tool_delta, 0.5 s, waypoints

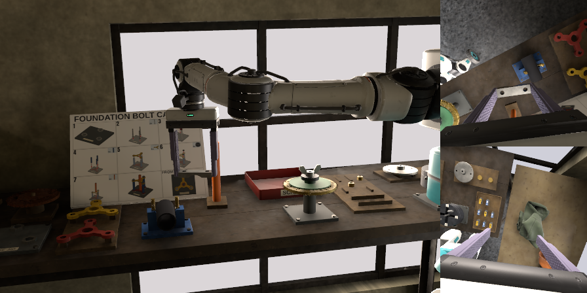R 997 148 1331, 0 100 0, 97 0 23, 128. L -74 321 1110, 1 100 0, -99 1 15, 87. Base. Camera 471, -1 22 97, 100 3 0

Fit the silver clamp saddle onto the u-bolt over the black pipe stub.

R500500500 L530578514499500464490 B500500500
